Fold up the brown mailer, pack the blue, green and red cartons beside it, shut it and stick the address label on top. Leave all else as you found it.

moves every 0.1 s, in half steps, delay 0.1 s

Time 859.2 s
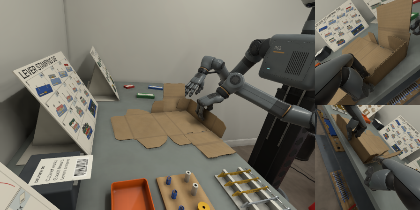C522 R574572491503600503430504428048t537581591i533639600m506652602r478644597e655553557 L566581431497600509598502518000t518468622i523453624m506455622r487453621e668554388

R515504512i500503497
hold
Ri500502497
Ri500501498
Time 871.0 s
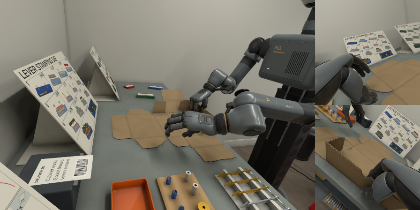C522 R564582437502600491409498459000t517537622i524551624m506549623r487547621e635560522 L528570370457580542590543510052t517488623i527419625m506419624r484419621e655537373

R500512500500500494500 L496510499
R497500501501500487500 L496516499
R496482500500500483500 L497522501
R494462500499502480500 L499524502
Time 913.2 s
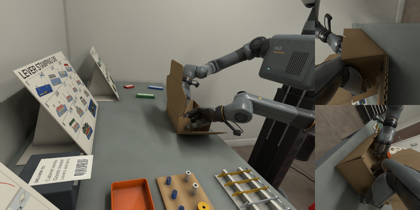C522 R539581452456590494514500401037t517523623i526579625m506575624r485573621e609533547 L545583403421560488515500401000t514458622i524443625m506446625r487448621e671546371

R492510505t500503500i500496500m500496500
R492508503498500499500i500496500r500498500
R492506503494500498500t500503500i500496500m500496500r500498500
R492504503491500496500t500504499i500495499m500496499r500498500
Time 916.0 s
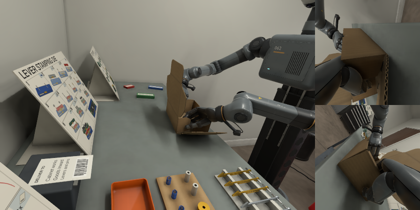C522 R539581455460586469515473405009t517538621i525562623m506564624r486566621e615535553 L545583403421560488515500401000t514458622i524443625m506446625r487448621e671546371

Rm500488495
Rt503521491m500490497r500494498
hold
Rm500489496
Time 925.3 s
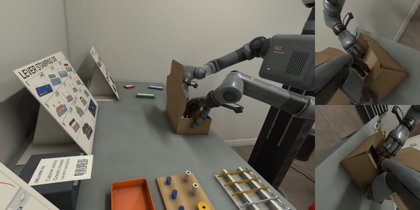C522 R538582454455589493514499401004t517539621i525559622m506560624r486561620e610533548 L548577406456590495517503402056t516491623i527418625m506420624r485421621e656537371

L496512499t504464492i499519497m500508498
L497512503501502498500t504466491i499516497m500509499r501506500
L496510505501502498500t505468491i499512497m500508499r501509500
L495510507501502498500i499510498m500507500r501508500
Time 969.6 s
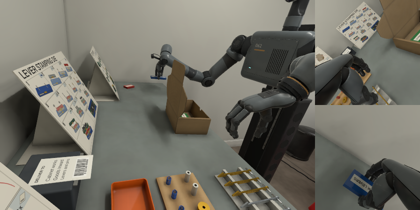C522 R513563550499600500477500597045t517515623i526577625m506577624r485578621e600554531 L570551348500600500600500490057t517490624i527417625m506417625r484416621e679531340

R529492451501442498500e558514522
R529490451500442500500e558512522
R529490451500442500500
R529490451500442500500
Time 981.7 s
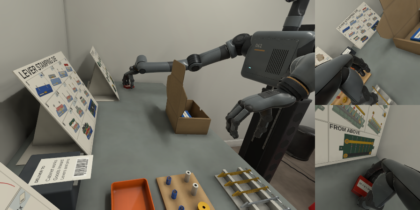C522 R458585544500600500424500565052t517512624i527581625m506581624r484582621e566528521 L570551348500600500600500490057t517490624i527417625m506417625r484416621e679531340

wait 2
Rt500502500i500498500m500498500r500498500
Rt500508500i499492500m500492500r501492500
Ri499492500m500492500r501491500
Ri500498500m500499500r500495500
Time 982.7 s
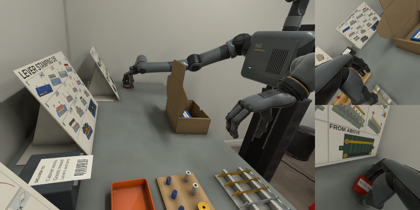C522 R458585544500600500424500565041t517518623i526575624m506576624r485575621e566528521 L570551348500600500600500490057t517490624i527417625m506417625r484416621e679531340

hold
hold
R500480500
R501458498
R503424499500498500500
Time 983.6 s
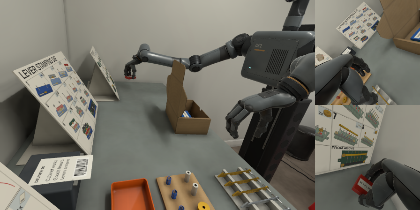C522 R464565539500600500416499555040t517518623i526575624m506575624r485575621e574534531 L570551348500600500600500490057t517490624i527417625m506417625r484416621e679531340

R605472438501446498500e589560553
R613478434501442498500
R611480433499442497500
R595484442499450497500
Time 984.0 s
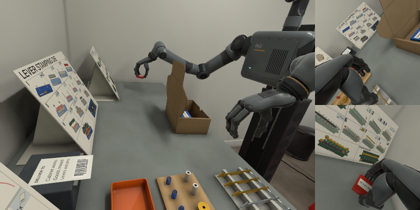C522 R488559526499600501401499517040t517518623i526575624m506575624r485575621e593545542 L570551348500600500600500490057t517490624i527417625m506417625r484416621e679531340

R572488457499462497500
R542494475499478497500
hold
hold
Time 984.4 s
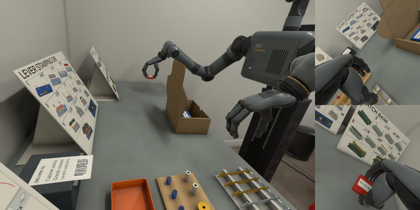C522 R498557520500600500400500499040t517518623i526575624m506575624r485575621e600547545 L570551348500600500600500490057t517490624i527417625m506417625r484416621e679531340

hold
Rt500516497
hold
B497500498
B485500489
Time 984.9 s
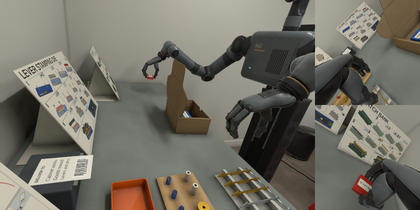C522 R498558520500600500400500499040t517518623i526575624m506575624r485575621e600547545 L570551348500600500600500490057t517490624i527417625m506417625r484416621e679531340

B469501477
L509494505 B456501466
B449502462
R507496505 B450502464
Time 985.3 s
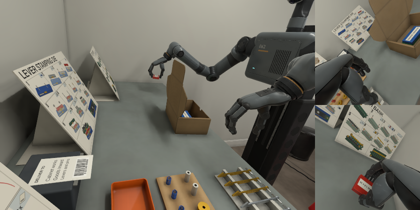C522 R516558536500600500400500506040t517518623i526575624m506575624r485575621e624547555 L576551359500600500599500483057t517490624i527417625m506417625r484416621e685531344

R501500498 B459501470
B472501482
R492502493 B488500493
hold
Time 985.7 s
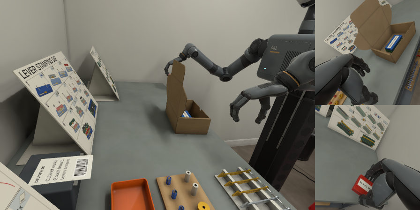C522 R538557553500600500401500514040t517518623i526575624m506575624r485575621e643547561 L584550372500600500597501475057t517490624i527417625m506417625r484416621e689531347

hold
hold
hold
L504496500
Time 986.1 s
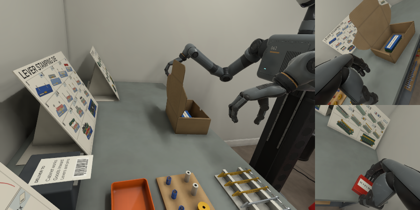C522 R537558552500600500401500514040t517518623i526575624m506575624r485575621e642547561 L583551371500600500597500476057t517490624i527417625m506417625r484416621e690531347

hold
hold
hold
hold
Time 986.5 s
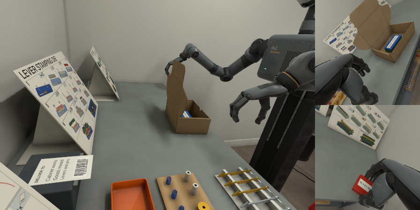C522 R537558552500600500401500514040t517518623i526575624m506575624r485575621e642547561 L583551371500600500597500476057t517490624i527417625m506417625r484416621e690531347

R490494475500498500500
R477488444500496500500
R465486412500494500500
R461488389500492500500
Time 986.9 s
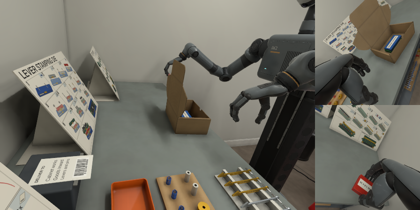C522 R534556544500600500401500512040t516518623i526575624m506575624r485575621e636546558 L583551371500600500597500476057t517490624i527417625m506417625r484416621e689531347

R466492378500492500500
R474496377499492502500
R481498375499492502500
R488500374500492500500
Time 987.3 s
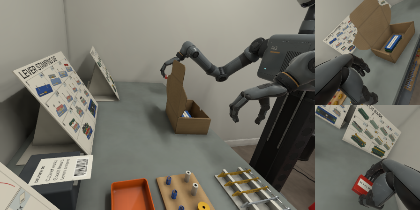C522 R527555518500600500400500506040t516518623i526575624m506575624r485575621e625546547 L583551371500600500597500476057t517490624i527417625m506417625r484416621e690531347

R503500375500492500500
R519500377499490502500
R548500386497492501500
R570498396498492499500
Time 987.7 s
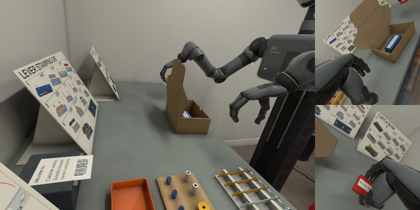C522 R529555491499600500400499500040t516518623i526575624m506575624r485575621e621548536 L583551371500600500597500476057t517490624i527417625m506417625r484416621e690531347

R566500395500492500500
R549500384500492500500e489504451
R531500375500492500500e476492439
R520502370501492498500e471488429
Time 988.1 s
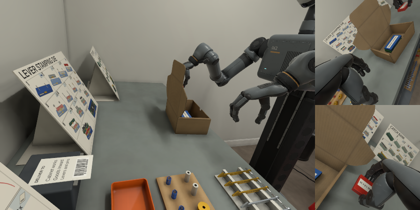C522 R542555467499600500400499494040t516518623i526575624m506575624r485575621e619549526 L583551371500600500597500476057t517490624i527417625m506417625r484416621e689531347

R519510372498492499500e477488425
R520518375498492499500e476480439
R520528386500492500500e472472455
R514534402500494500500e468468471
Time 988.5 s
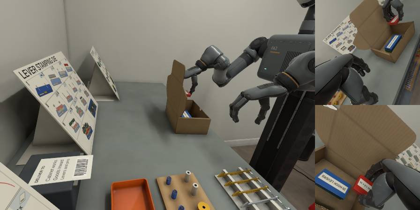C522 R546558440500600500401500489040t516518623i526575624m506575624r485575621e614545512 L583551371500600500597500476057t517490624i527417625m506417625r484416621e690531347

R507532432e472470485
R500522461e476476495
R498510484e487486501
hold
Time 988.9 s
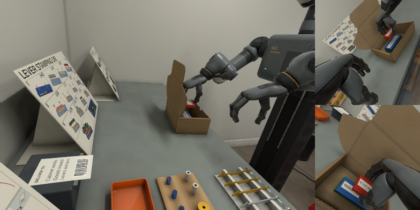C522 R548564427500600501401500487040t516518623i526575624m506575624r485575621e609540510 L583551371500600500597500476057t517490624i527417625m506417625r484416621e690531347

hold
hold
R500518500
R500538500
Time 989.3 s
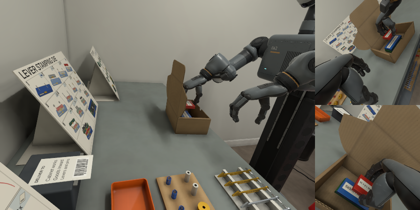C522 R547564427500600500401500487040t516518623i526575624m506575624r485575621e609540510 L583551371500600500597500476057t517490624i527417625m506417625r484416621e689531347

R502552501
R499552502
R500542500
R500526500
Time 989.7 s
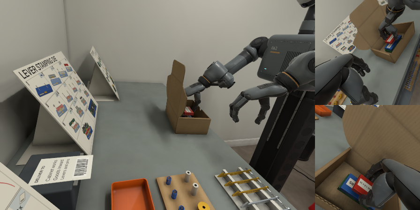C522 R547575427500600500401500487040t516518623i526575624m506575624r485575621e611543511 L583551371500600500597500476057t517490624i527417625m506417625r484416621e689531347

hold
hold
Rt502516497i500492499
hold
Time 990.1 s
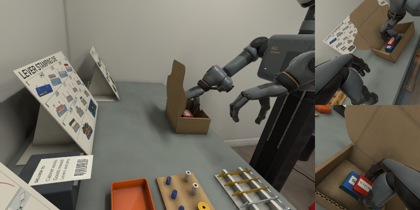C522 R547577427500600500401500487040t517518623i526575624m506575624r485575621e612543511 L583551371500600500597500476057t517490624i527417625m506417625r484416621e689531347

Rt501512498i500494499m500497499r500498500
Rt500504500i500498500m500499500r500499500
Rt500499500i500501500m500501500r500501500
Rt500499500i500501500m500501500r500501500
Rt500498500i500502500m500502500r500502500
Rt500498500i500502500m500503500r500503500
Rt500494500i501505500m500506500r499506500
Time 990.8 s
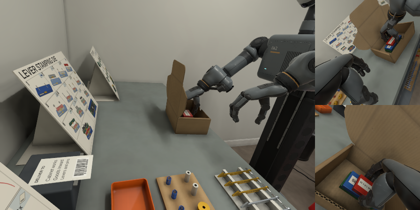C522 R547577427500600500401500487046t517515624i526577625m506578624r485577621e612543511 L583551371500600500597500476057t517490624i527417625m506417625r484416621e689531347

Rt500494500i501506500m500506500r499507500
hold
Ri500503500
Rm500501500
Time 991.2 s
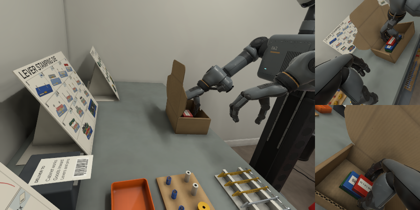C522 R547577427500600500401500487058t516510624i527584625m506584624r484584621e612543511 L583551371500600500597500476057t517490624i527417625m506417625r484416621e689531347

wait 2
R502498501
R502494501
R500480500
R499464502
R502440516
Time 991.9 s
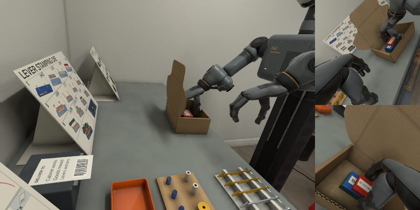C522 R547574427500600500401500487058t516509624i527584625m506584624r484584621e611542511 L583551371500600500597500476057t517490624i527417625m506417625r484416621e689531347

R504426529e486486520
R502440529e488488521
R501466520
R501486509
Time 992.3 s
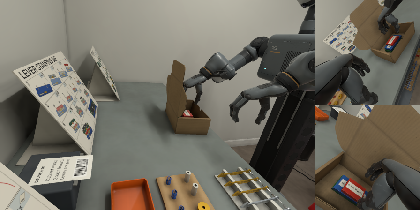C522 R548561432500600500401500487058t516509624i527584625m506584624r484584621e609540514 L583551371500600500597500476057t517490624i527417625m506417625r484416621e690531347

hold
hold
hold
R498480523496496505500t500503500i500497500m500497500r500497500 L482492502512494502500t500497500i500503500m500503500r500503500
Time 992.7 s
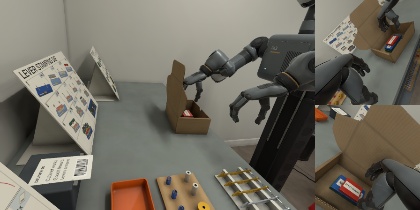C522 R548560432500600500401500487058t516509624i527584625m506584624r484584621e609540514 L583551371500600500597500476057t517490624i527417625m506417625r484416621e690531347

R493458547492492510500t500509500i499491500m500492500r501492500 L463486501525486503500t500491500i499508500m500509500r501508500
R489438573488490515500t500503500i500495500m500495500r501494500 L445480503537480504500t500499500i500501500m500501500r501506500
R487424589486486520500t501505500m500499500r500495500 L434478505545474505500t501491499i500504499m500502499r501506500
R484418597485486522500t500501500i500498500m500499500e520496598 L430478503550472504500t500499500i500502500m500503500r500502500
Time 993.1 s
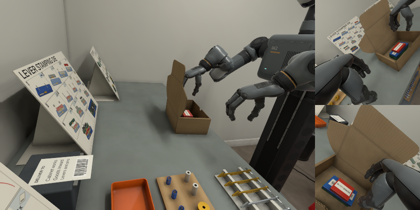C522 R546550443492599493402490481047t517515624i526577625m506578624r485578621e611542529 L574548372497598521599506488048t517486624i526421625m506421625r485423621e682535350

R485416595486486520500t500504500i500495500m500495500r500495500 L432480504552472505500t500496500i500505500m500505500r500505500
R486418582487486518500t500504500m500495500 L433482507551472507500t500497500i500504500m500505500
R483420562491490518500t500504500i500496500m500495500 L433486507549470506500t500496500i500504500m500504500
R474424505500502511500t500502500i500499500m500500501 L433488508549470506500t501488498i500506499m500504499
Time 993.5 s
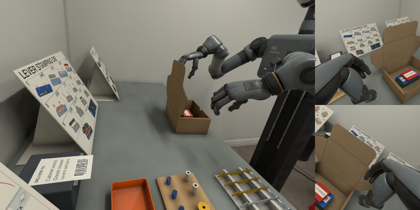C522 R542532462478596481408473473039t517519624i526573625m506574624r485573621e615539545 L559543374485583554599510512038t517481624i526426624m506426625r485428621e672541356

R466428444510514502500t500508499i500496500m500498500 L434490509549470506500t500499500i500501500m500501500
R460434403516520498500t500501500i500499500m500499500 L437494508551470507500t500495499i500503500m500502500
R462440391516520498500t500507499i500496499m500497499 L441498509547472505500t499504501i500499501m500499501
R472460393511518500500t500498500i500501500m500499500 L459498512535480505500
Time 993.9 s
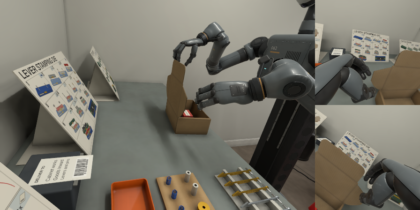C522 R534518450475596490406473480032t517523623i526571625m506572625r485572621e599527525 L544540377468558575593504536029t517475623i526429624m506429624r485428621e665547365

R480480402506514500500 L475496514520488503500m500499500
R487496433502508501500
R494502466 L497498501
R499504487 L500500500500500500500
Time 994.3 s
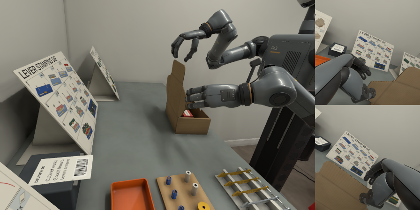C522 R530514433475597497404475487033t517522623i526571625m506572625r485572621e595519510 L539539379462547580590500543033t517478624i526428625m506428625r485428621e663549368

hold
hold
hold
hold
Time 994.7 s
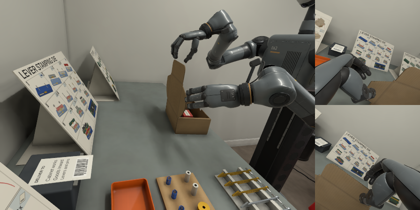C522 R530514432474597496404474487033t517522623i526571625m506572625r485572621e596519510 L539539379462547580590500543033t517478624i526428625m506428625r485428621e663549368

hold
L502498501
L504498500
hold
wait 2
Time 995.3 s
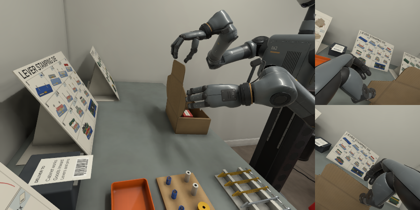C522 R530514432474597496404474487033t517522623i526571625m506572625r485572621e596519510 L540539379462547580590500543033t517478624i526428625m506428625r485428621e664549368

R496512500t500504500i500496500m500496500r500495500 L498500499
R491524501m500495500 L496502500
R489538500501502498500t500504500i500495500m500495500r500495500e503508508
R487544499t500503500i500495500m500495500r500495500
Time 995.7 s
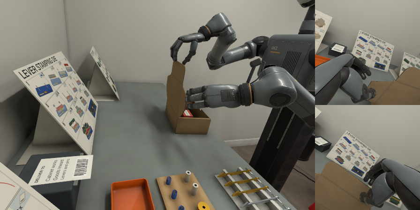C522 R529519432475597497404475487025t517525623i525567625m506567625r486568621e596521511 L539539379462547580590500543033t517478624i526428625m506428625r485428621e663549368

R489536500t500503500i500495500m500495500r500495500
R494522498t500503500i500495500m500495500r500495500
R498510499t500503500i500495500m500495500r500495500
Rt500503500i500495500m500495500r500495500
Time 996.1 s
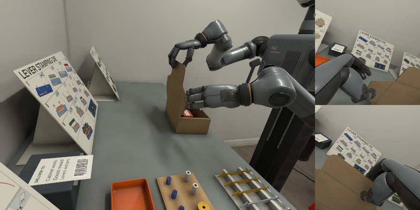C522 R527524432475597497404475487016t517529623i525561625m506561625r486562621e597522512 L539539379462547580590500543033t517478624i526428625m506428625r485428621e663548368

Rt500504500i500495500m500495500r500495500
Rt500504500i500495500m500495500r500495500
Rt500504500i500495500m500495500r500495500
Rt500504500i499495500m500495500r500494500
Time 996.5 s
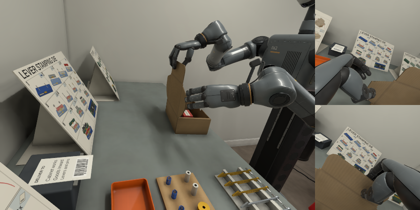C522 R527524432475597497404475487006t517533623i524555625m506555625r487556621e597522512 L539539379462547580590500543033t517478624i526428625m506428625r485428621e663548368

Rt500504500i500496500
Rt500504501
Rt500503499i500498499m500499499r500498499
Rt501508497i500495498m500498498r500497499
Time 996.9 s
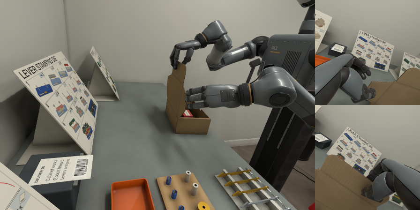C522 R527524432475597497404475487001t517535624i524552625m506552625r487553622e597522512 L539539379462547580590500543033t517478624i526428625m506428625r485428621e663548368

R500500500t501512495i499493497m500496498
hold
Rt501513496i499493497m500496498r500497499
hold
R501498498r500496498
Rm500496499
R500498500
hold
R502498501500500506500
R508500501497500518500
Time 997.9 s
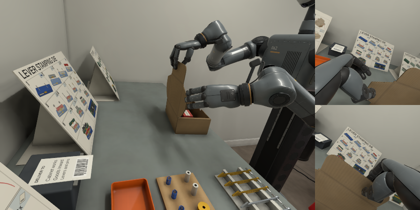C522 R527524432475597497404475487000t516536623i524550624m506551625r487552621e597523512 L539539379462547580590500543033t517478624i526428625m506428625r485428621e663548368

R512504502495500535500
R518506505493502547500
R522510504493502553500
R525514503494500555500e523532545
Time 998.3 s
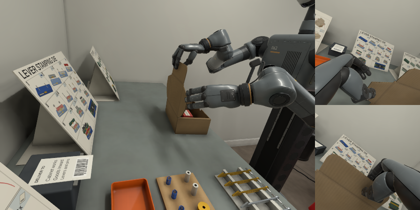C522 R529524432450586493415449489000t516536623i524551624m506551625r487552621e601530520 L539539379462547580590500543033t517478624i526428625m506428625r485428621e663548368

R525518503494500555500e522526543
R526522504493500557500e521524536
R528526504494500555500e520524527
R528532504494500555500e518520520
